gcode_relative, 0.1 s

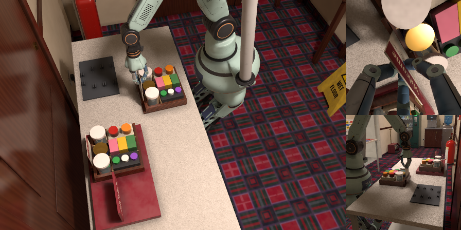R 367 100 128, -3 15 -99, -56 82 14, 0, tips 0 -6 146, 8 5 147, -6 3 146. Base. Camera 432 1053 1260, -13 -54 -83, -97 23 0

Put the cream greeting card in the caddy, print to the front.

G91 G1 X0.7 Y3.6 Z-0.3 A0.0 B0.0 C0.0 S10.7
